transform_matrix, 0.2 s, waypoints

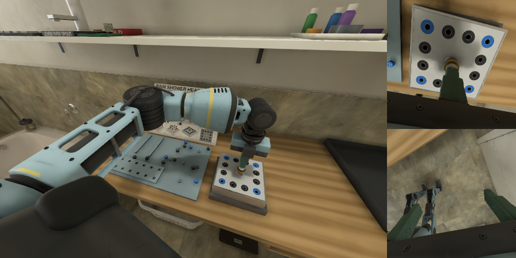R 312 -386 316, 0 0 -100, 0 -100 0, 110. L 535 67 126, 1 0 -100, 22 -98 0, 0. Base. Head 32 36. Camera 160 47 518, 69 43 -59, 53 -85 0
right matrix: 1.000 0.001 0.001 0.312 0.001 -1.000 0.000 -0.386 0.001 0.000 -1.000 0.316; gripper: 0.110
left matrix: 0.976 0.219 0.008 0.535 0.219 -0.976 -0.003 0.067 0.007 0.004 -1.000 0.126; gripper: 0.000
base: 0.000 0.000 0.000
head: 0.559 0.627

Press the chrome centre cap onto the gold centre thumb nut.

right matrix: 1.000 0.001 -0.001 0.315 0.001 -1.000 0.000 -0.386 -0.001 0.000 -1.000 0.316
left matrix: 0.976 0.218 -0.004 0.535 0.218 -0.976 0.001 0.067 -0.004 -0.002 -1.000 0.106
